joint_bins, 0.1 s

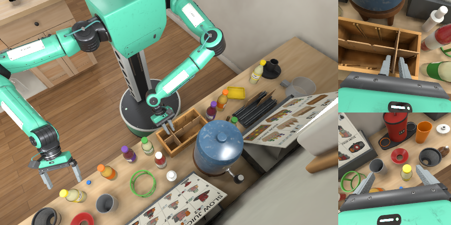R joints 66 100 -78 109 -124 43 53, 520 -668 246, 64 -28 -71, -42 -90 -3, 110. L joints 89 -8 -116 90 -130 74 111, 558 -161 102, 59 -1 -81, -3 -100 -1, 22. Torso joints 653. Camera 910 -379 1055, -41 26 -88, 61 79 -5

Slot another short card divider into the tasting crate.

128 128 128 128 128 128 128 255 128 128 128 128 128 128 128 51 128
